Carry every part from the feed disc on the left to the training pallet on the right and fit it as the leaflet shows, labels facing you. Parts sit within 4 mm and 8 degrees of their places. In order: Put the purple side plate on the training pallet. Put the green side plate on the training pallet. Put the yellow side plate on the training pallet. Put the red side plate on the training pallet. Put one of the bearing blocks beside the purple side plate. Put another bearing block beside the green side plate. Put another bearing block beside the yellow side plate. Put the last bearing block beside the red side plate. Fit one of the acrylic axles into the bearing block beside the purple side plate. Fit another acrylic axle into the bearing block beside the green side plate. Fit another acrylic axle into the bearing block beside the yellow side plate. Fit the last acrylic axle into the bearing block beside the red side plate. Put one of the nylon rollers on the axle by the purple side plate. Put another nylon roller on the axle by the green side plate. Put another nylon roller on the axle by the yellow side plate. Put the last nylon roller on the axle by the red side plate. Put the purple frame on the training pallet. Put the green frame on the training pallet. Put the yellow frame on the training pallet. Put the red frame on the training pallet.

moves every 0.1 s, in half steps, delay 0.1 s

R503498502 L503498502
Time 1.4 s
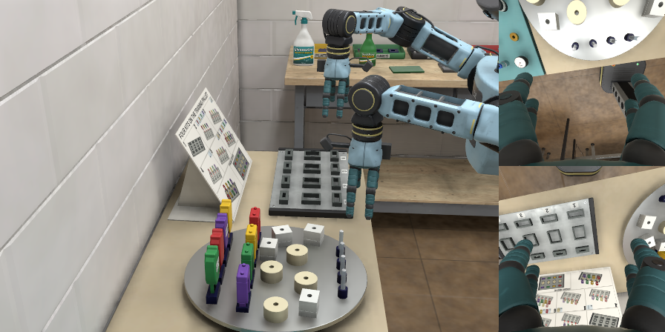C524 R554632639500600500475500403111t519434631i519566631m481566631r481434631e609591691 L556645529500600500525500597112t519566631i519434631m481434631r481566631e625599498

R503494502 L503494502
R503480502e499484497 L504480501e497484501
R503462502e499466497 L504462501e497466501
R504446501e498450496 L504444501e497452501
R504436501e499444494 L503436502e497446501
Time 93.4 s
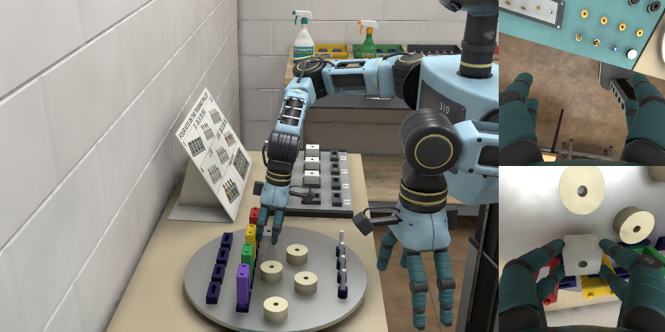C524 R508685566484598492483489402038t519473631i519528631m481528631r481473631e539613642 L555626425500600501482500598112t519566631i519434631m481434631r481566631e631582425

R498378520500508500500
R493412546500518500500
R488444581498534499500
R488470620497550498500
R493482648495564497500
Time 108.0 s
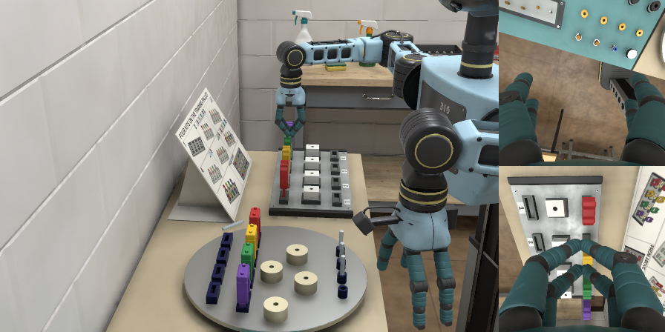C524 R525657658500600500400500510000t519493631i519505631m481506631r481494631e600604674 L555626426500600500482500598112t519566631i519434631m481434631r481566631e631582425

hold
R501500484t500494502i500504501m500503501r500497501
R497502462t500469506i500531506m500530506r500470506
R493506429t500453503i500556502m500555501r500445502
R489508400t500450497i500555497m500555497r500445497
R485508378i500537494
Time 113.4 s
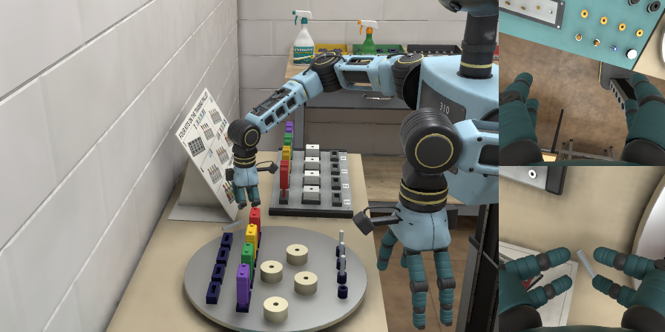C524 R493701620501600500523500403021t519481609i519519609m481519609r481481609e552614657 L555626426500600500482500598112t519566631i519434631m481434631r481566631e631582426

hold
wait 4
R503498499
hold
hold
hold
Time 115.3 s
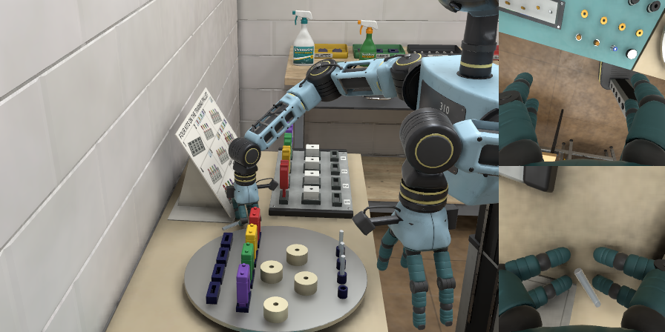C524 R493714621500600500524500403021t519481609i519519609m481519609r481481609e550619653 L555626426500600500482500598112t519566631i519434631m481434631r481566631e631582426

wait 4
R502500501
hold
R502502501
hold
hold
Rt500499500
hold
hold
Rt500505500i500495500m500495500r500505500
hold
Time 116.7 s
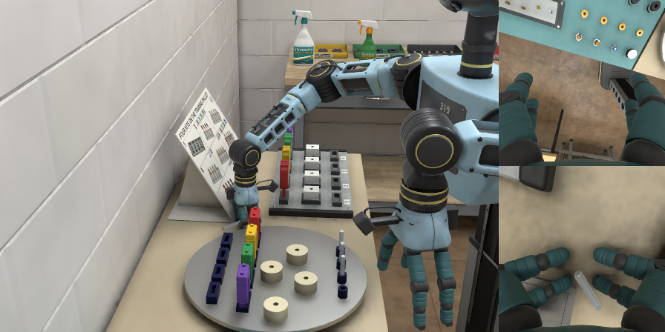C524 R493714621500600500524500403022t519481609i519519609m481519609r481481609e550620653 L556626425500600500482500598112t519566631i519434631m481434631r481566631e631582425

Rt500505500i500495500m500495500r500505500
Rt500505500i500495500m500495500r500505500
Rt500505500i500495500m500495500r500505500
Rt500505500i500495500m500495500r500505500
Rt500505500i500495500m500501500r500499500
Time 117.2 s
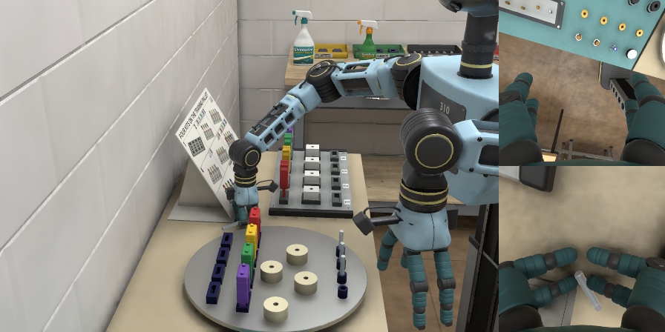C524 R493715621500600500524500403006t519489609i519512609m481512609r481488609e550620653 L555626426500600500482500598112t519566631i519434631m481434631r481566631e631582425

Rt500505500i500495500m500501500r500499500
Rt500504500i500495500
Rt500500499i500499499m500496499r500504499
Rt500500498i500498497m500494497r500506497
hold
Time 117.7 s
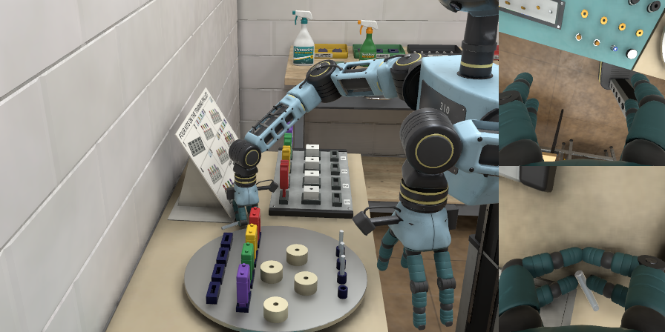C524 R493715621500600500524500403000t519494609i519507609m481512609r481488609e550620653 L555626425500600500482500598112t519566631i519434631m481434631r481566631e631582425

Rt500502499i500497498m500495498r500505498
Rm500495498r500505498
hold
Rt500502499
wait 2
R503498499t500501499i500499499m500497498r500503498
R503494499
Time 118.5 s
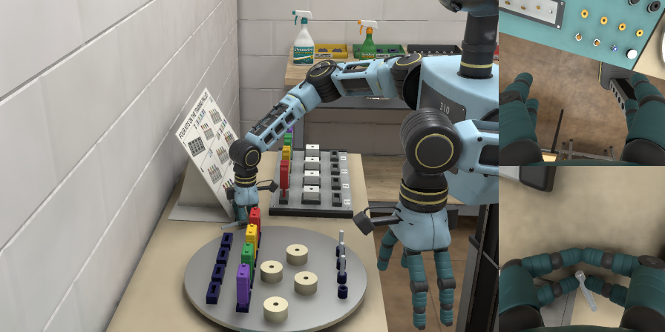C524 R493715621500600500524500403000t519494608i519507608m481510609r481490609e550620653 L555626425500600500482500598112t519566631i519434631m481434631r481566631e631582425

R500490500
R500486500
R502484501t500501500
R502484501
R502488501
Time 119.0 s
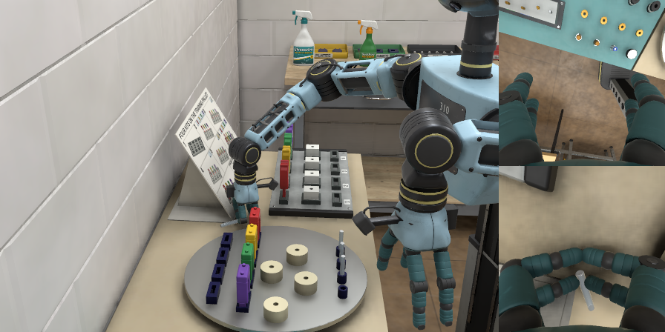C524 R493712620500600500524500403000t519494608i519507608m481510609r481489609e550619654 L555626426500600500482500598112t519566631i519434631m481434631r481566631e631582426

hold
hold
hold
R515490496500502500500
R530478492500506500500
R551466482500518500500
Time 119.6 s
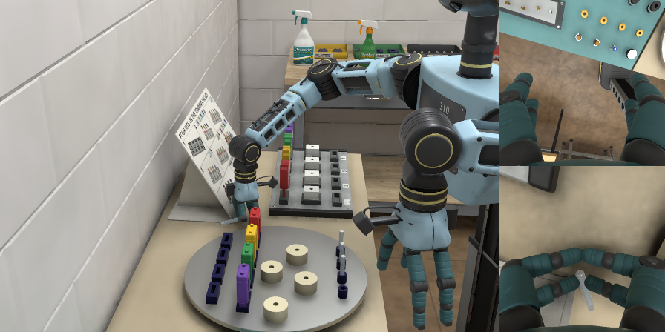C524 R493711620500600500524500403000t519494609i519507608m481510609r481489609e551618654 L555626426500600500482500598112t519566631i519434631m481434631r481566631e631582426

R571458471498532499500
R583456457498552499500
R586458445498568499500
R584464439500580500500t500500499i500499499
R578470432500588500500
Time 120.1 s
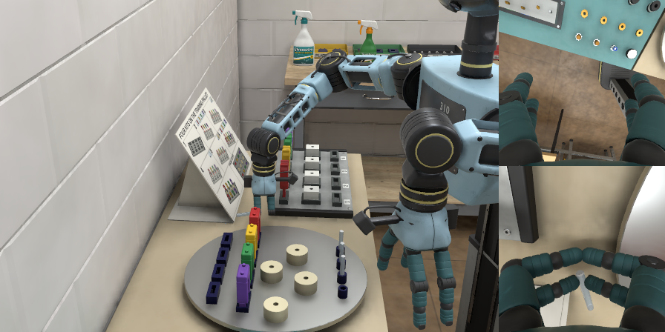C524 R507703614499600500497500400000t519494609i519507608m481510609r481489609e558615661 L556626426500600500482500598112t519566631i519434631m481434631r481566631e631582425

R572478431499592497500t500501499i500498499
R566484429498594499500e488504492
R559490429498594499500e482508488
R554494428498594499500e473512479
R548500426498594499500
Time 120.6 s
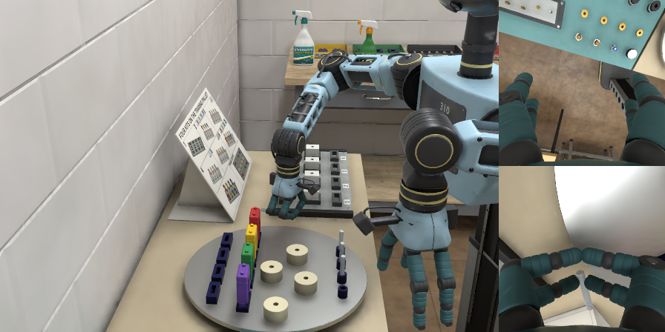C524 R522699600499600501437500423000t519494608i519507608m481510609r481490609e558615661 L555626426500600500482500598112t519566631i519434631m481434631r481566631e631582425

R539506425498594499500
R526516423500590500500
R515524425500582500500
R504526437500564500500
R494524452497542501500
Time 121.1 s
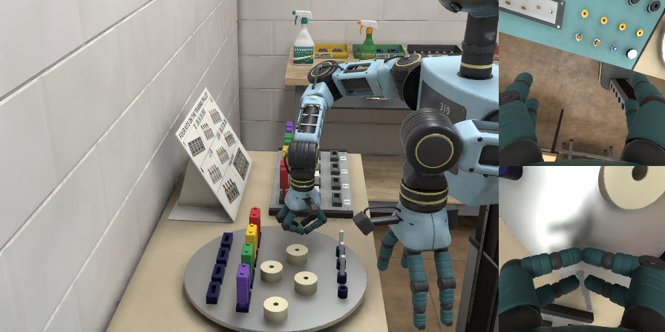C524 R529701584500600501402501478000t519494608i519507608m481510609r481490609e550621653 L555626425500600500482500598112t519566631i519434631m481434631r481566631e631582426

R494516474497522501500
R498508489499510502500
hold
hold
hold
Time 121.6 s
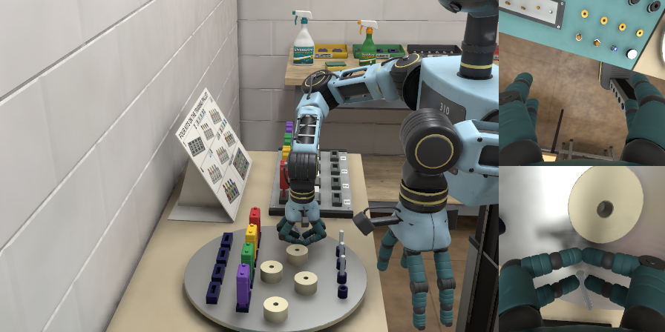C524 R529704577500600501400500497000t519494608i519507608m481510609r481490609e547625648 L555626425500600500482500598112t519566631i519434631m481434631r481566631e631582426

hold
R502502501
R502508501
R502512501
R501512503
R501510503
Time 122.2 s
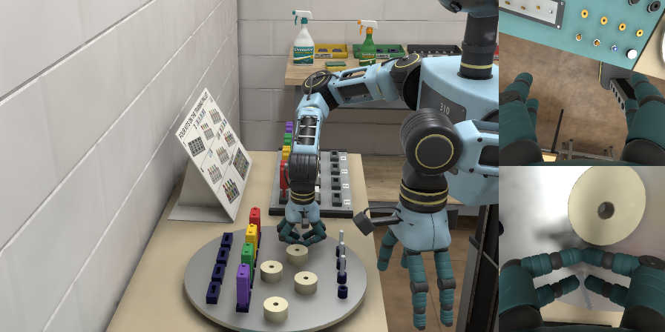C524 R529705577500600501400500497000t519494608i519507608m481510609r481490609e547626647 L555626425500600500482500598112t519566631i519434631m481434631r481566631e631582425

R502510501
R502508501
R502506501
hold
R503502502
